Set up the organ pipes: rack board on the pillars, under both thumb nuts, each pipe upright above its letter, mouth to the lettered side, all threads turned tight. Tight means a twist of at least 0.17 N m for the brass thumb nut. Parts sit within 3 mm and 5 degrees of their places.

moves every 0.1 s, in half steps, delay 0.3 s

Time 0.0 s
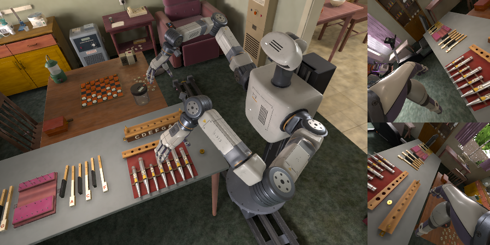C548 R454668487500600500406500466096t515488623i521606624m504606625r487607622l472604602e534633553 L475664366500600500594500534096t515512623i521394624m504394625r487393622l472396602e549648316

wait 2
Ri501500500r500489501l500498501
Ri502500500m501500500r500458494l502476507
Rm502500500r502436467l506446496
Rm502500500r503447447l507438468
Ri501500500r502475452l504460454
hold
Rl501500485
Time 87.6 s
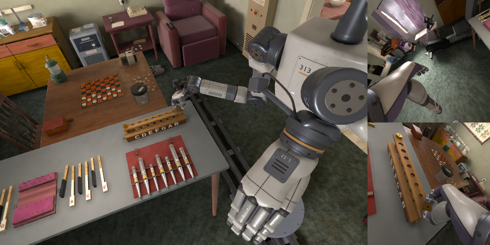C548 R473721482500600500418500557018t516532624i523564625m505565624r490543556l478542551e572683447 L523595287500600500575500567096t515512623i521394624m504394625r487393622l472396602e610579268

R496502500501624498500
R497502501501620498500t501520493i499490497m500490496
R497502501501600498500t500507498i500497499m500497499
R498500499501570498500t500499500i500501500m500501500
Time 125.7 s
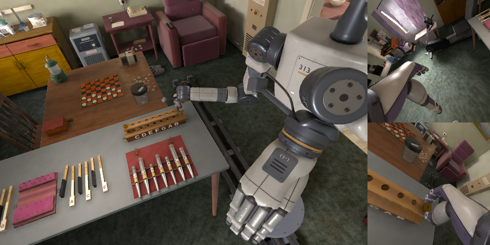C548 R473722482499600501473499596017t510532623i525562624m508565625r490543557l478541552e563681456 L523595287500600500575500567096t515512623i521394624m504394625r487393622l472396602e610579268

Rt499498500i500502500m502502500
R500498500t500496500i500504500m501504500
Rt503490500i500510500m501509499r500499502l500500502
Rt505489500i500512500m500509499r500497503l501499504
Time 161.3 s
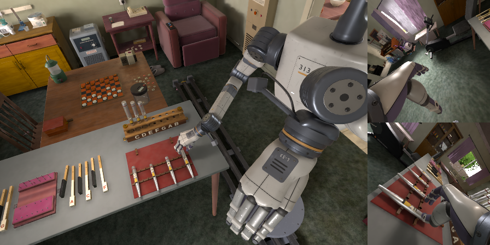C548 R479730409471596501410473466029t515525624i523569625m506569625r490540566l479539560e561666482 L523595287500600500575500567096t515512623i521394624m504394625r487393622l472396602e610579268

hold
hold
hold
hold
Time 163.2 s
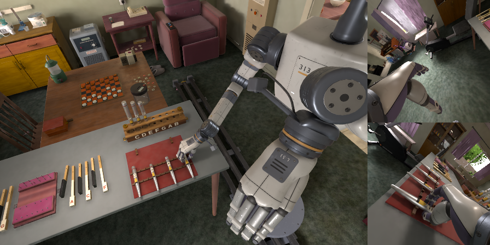C548 R479742404477597492409476468019t515529624i524563626m506563626r490540566l479539560e561670477 L523595287500600500575500567096t515512623i521394624m504394625r487393622l472396602e610579268

Rt502520494i499491497m499491496l501500497
Ri499491497r500500497
Ri499490497m500491497r500500497l501501497
hold
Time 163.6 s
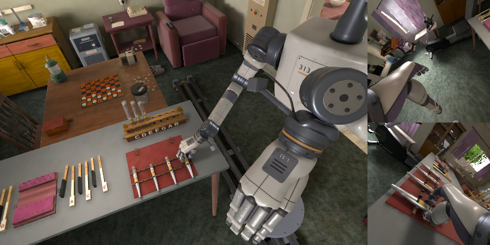C548 R479742404477597492409476468016t515531624i523562625m506562625r490540564l479539558e561670477 L523595287500600500575500567096t515512623i521394624m504394625r487393622l472396602e610579268

R500492500r500500497
R500478500m499491496r500500497l500500498
R495456507506500502500
R484438517515500506500t502519494r500501497l500500498e470476531
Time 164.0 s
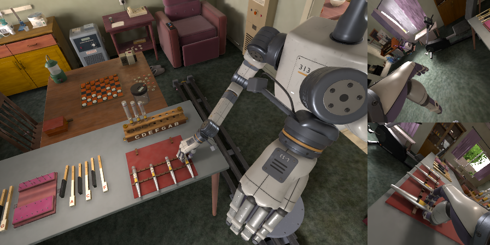C548 R479742404477597492409476468015t515531624i524561625m507561625r490540561l479540555e561670477 L523595287500600500575500567096t515512623i521394624m504394625r487393622l472396602e610579268

R474432528527500509500
R465442538534500512500
R461452543538500513500r499501499l500501499
R459458544540498514500
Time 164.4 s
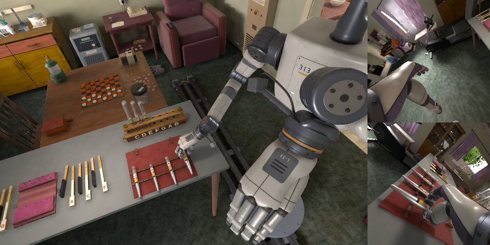C548 R478735406475597496409475467015t515531624i524561625m506561625r491540558l479540553e559667481 L523595287500600500575500567096t515512623i521394624m504394625r487393622l472396602e610579268

R459456544540498514500
R459458544540500514500r500502499l500501499
R458458546539500516500e463482507
R458460546539500516500
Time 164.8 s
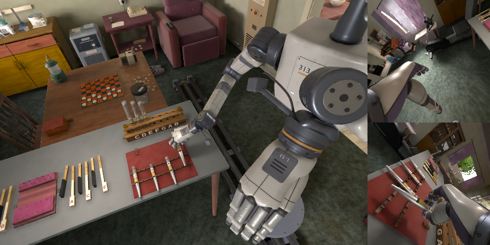C548 R470723416466591522411477459015t515531624i524561625m506561625r490541557l479541551e551663484 L523595287500600500575500567096t515512623i521394624m504394625r487393622l472396602e610579268

R460460546540498514500
R461462544538500513500
R460460546538500513500
R461462544540500514500
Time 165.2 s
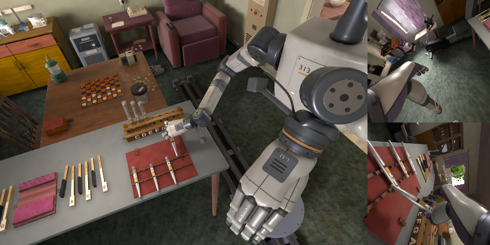C548 R461714426458578545414480454015t515531624i524561625m506561625r490543556l478542551e544660486 L523595287500600500575500567096t515512623i521394624m504394625r487393622l472396602e610579268

R460462546540498514500
R458462546540498514500e468474509
R459460548540500514500e468472509
R459462548539500516500
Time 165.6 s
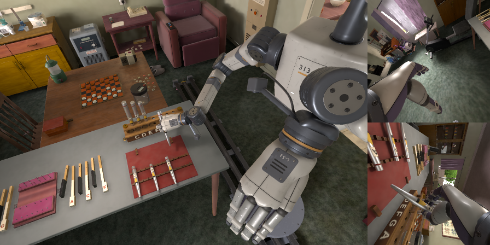C548 R453706436451559564415486449015t515531624i524561625m506561625r490543556l478542551e538656487 L523595287500600500575500567096t515512623i521394624m504394625r487393622l472396602e610579268

R458464550539500516500
R459468555538498513500
R459476563538498513500
R461490575538500513500
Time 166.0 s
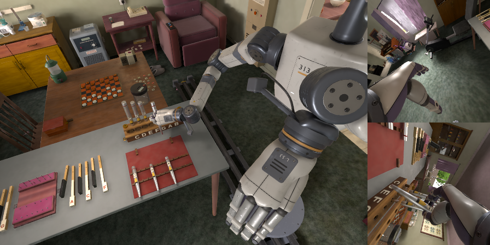C548 R445698445447538576417492445015t515531624i524561625m506561625r490543556l478542551e532651489 L523595287500600500575500567096t515512623i521394624m504394625r487393622l472396602e610579268

R466502573530500512500
R477506558520500508500e491484507
R486506535511500504500
R495502513506500502500
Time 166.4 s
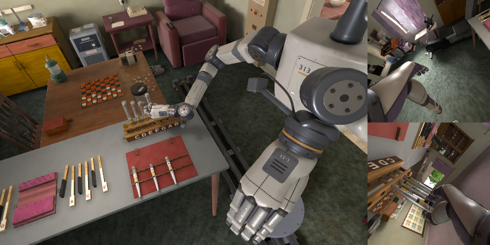C548 R437692458444512582418499443015t515531624i524561625m506561625r490543556l478542551e529647491 L523595287500600500575500567096t515512623i521394624m504394625r487393622l472396602e610579268

hold
hold
hold
hold
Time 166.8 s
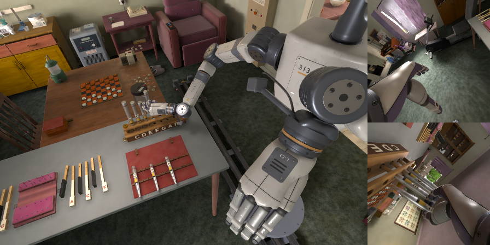C548 R434693467443501582418501443015t515531624i524561625m506561625r490543556l478542551e528645491 L523595287500600500575500567096t515512623i521394624m504394625r487393622l472396602e610579268

R499514502
R499528502500502500500
R499550502
R498560499501502503500
R500558500
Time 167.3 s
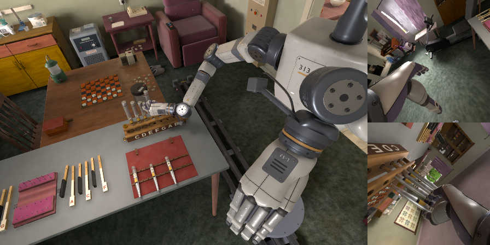C548 R434693467443501582418501443015t515531624i524561625m506561625r490543556l478542551e528645491 L523595287500600500575500567096t515512623i521394624m504394625r487393622l472396602e610579268

R500546500500500500500
R500530500
R500522500
R502512501
